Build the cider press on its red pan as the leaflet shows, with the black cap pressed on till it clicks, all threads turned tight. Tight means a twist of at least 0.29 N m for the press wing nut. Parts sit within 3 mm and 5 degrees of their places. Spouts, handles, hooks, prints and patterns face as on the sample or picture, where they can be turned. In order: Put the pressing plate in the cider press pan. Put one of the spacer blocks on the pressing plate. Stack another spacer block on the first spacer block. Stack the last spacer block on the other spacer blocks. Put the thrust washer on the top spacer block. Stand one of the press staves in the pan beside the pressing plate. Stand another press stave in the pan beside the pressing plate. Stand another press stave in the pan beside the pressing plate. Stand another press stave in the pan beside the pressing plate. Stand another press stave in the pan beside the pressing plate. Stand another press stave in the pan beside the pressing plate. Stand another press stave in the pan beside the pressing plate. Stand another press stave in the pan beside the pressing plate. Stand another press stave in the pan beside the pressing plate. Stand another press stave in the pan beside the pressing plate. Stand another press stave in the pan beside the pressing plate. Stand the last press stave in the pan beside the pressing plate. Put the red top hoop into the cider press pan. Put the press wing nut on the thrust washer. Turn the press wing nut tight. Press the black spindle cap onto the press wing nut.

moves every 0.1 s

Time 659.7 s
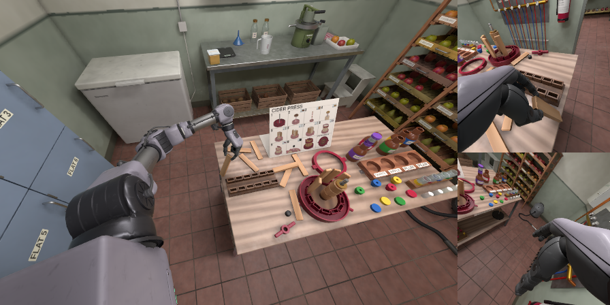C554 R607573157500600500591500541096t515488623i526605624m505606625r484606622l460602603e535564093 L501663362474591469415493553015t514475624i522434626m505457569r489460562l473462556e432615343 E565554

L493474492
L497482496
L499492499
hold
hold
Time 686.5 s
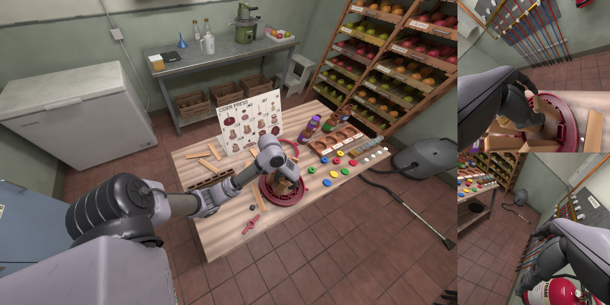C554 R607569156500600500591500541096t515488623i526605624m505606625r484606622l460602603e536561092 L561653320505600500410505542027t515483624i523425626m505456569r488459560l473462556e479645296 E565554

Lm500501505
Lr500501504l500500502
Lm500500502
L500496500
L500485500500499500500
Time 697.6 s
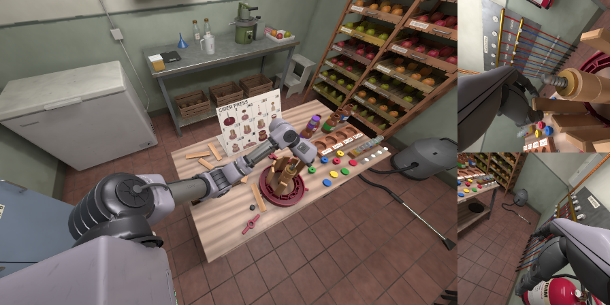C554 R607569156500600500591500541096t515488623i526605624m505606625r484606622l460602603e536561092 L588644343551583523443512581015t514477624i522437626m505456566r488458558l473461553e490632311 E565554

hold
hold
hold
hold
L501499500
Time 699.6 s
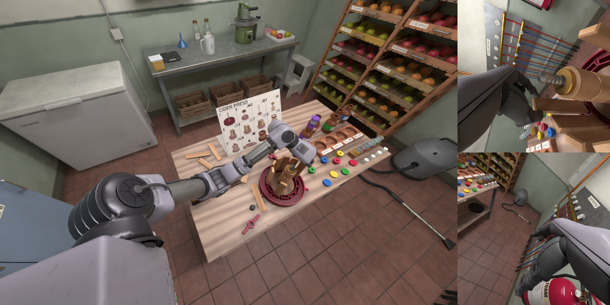C554 R607569156500600500591500541096t515488623i526605624m505606625r484606622l460602603e536561092 L589645343555581522445515582015t514477624i522437626m505456566r488459559l473461554e488633311 E565554

L500504500
L500505500
L499506499
L499506500501500499500
L499506499
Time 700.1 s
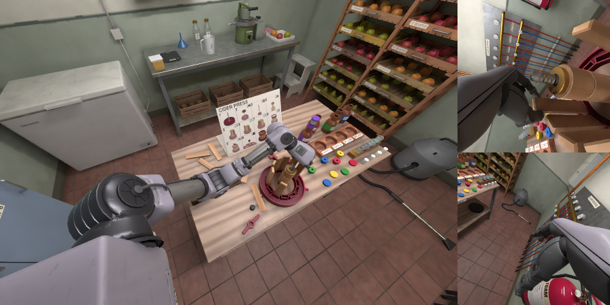C554 R607569156500600500591500541096t515488623i526605624m505606625r484606622l460602603e536561092 L588648343555580523445514582015t514477624i522437626m505456566r488459559l473461554e487634311 E565554

L500506499
L501505500
L501505501
L501505501
L501505500
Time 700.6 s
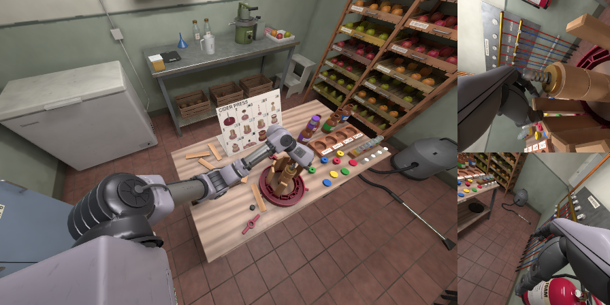C554 R607569156500600500591500541096t515488623i526605624m505606625r484606622l460602603e536561092 L589651343555580523445514582015t514476624i522437626m505456566r488459559l473461554e487635310 E565554

L501506500
L501506501
L499499500
Li499510497
Lt502493499l500500499
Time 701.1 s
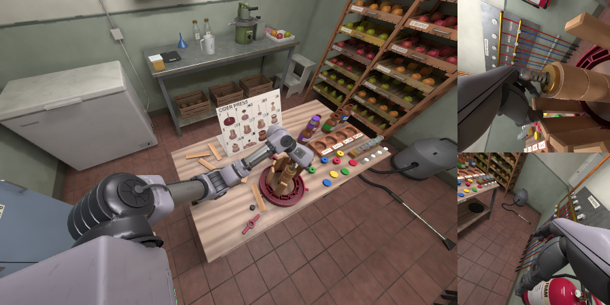C554 R607569156500600500591500541096t515488623i526605624m505606625r484606622l460602603e536561092 L589651343555580523445514582014t514476624i522436626m505456566r488459559l473461554e487635310 E565554

Lm500500499r500499499
Li499509498
hold
hold
L500502501
L500504502
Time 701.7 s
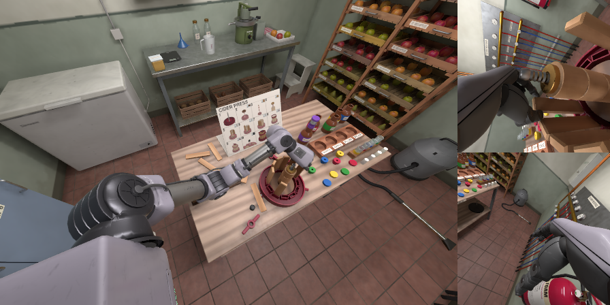C554 R607569156500600500591500541096t515488623i526605624m505606625r484606622l460602603e536561092 L589651343555580523445514582014t514476624i522436627m505456565r488458558l473461553e487635310 E565554

L500504501
Lt503491498i499511496m500499499r500500499l500499499
Lt503490498i499513496m500499498
Lt503489497i499514495r500499498l500499499
L500500500t503488497i499515495
Lm500500499l500500499
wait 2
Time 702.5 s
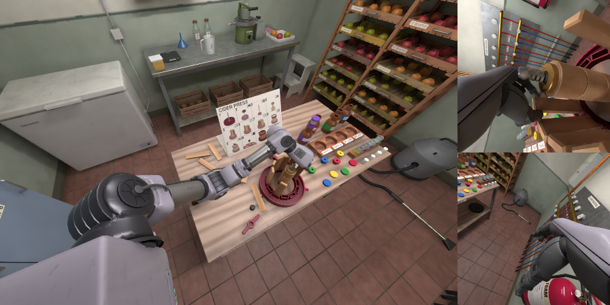C554 R607569156500600500591500541096t515488623i526605624m505606625r484606622l460602603e536561092 L589652343555580523445514582014t514475624i522436626m505455563r488457556l472460551e487635310 E565554

Lt503490498i499512496
Lt501496500i500505499
Lt500501500i500499500
hold
Lt500501500
Lt500502500i500500499
Lt500504500i500499500
Lt500508500i500494500m500501502r500501502l500501502
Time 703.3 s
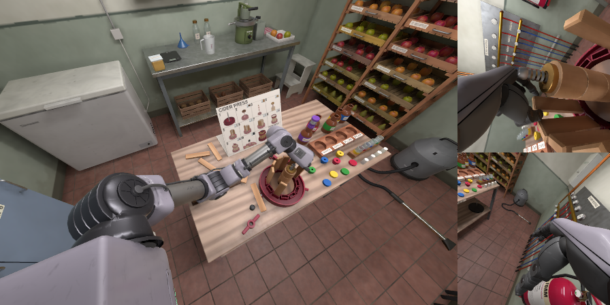C554 R607569156500600500591500541096t515488623i526605624m505606625r484606622l460602603e536560092 L589652343555580523445514582017t514475624i522432626m505455563r488457556l472460551e487635310 E565554

Lt501513500i501490499m500501506r500501505l500501504
Lt501515500i501492499m500502507r500501505l500501504
Lt501515500i500497499m500501507r500501505l500501505
Lt501515500m500500505r500501505l500501504
Lt501516500i500501500m500499504r500502504l500501504
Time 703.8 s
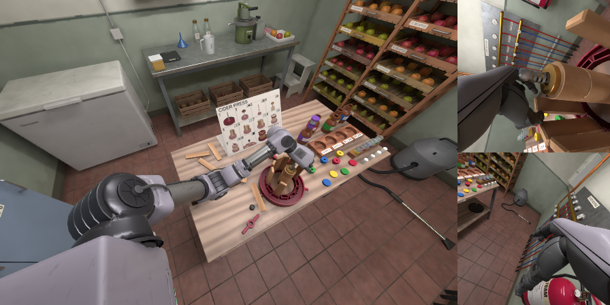C554 R607569156500600500591500541096t515488623i526605624m505606625r484606622l460602603e536560092 L590652343556580523445515582024t515479623i523424625m505457573r489459564l473462558e488635310 E565554

Lt501516500
L497501503t501517500
L497494504500499501500t500518500r500500501
L496485505499498502500t500518501
L493478510497495504500t499518500
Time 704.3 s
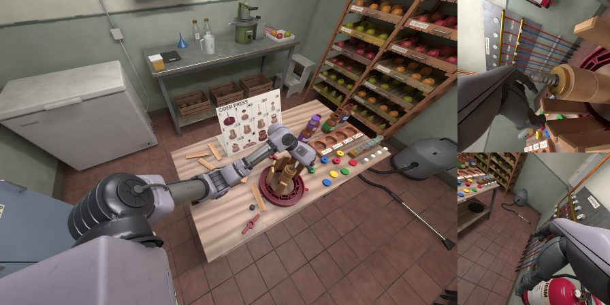C554 R607569156500600500591500541096t515488623i526605624m505606625r484606622l460602603e536561092 L589647344554581523443514581034t515489624i523425625m505456574r489460566l473463560e488634310 E565554

L489478514494491508500t500514500
L481485521492488511500t500499500
L473494529492487511500t500488501
L467502533492488511500t500486500
L466506532492488511500t500489500
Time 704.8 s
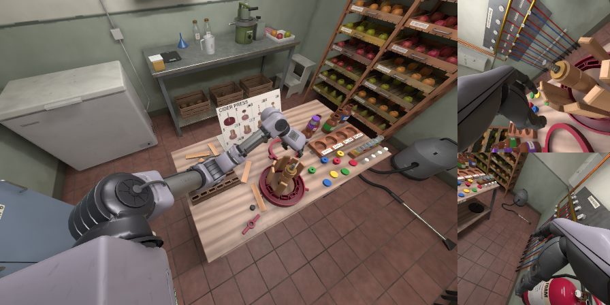C554 R607569156500600500591500541096t515488623i526605624m505606625r484606622l460602603e536561092 L575643357532593520424512564031t515486624i523425625m505456574r489460566l473463560e484629320 E565554

L465508528493488511500
L462511526493488511500
L460512522492489509500
L457513520491489508500
L454515516490489506500
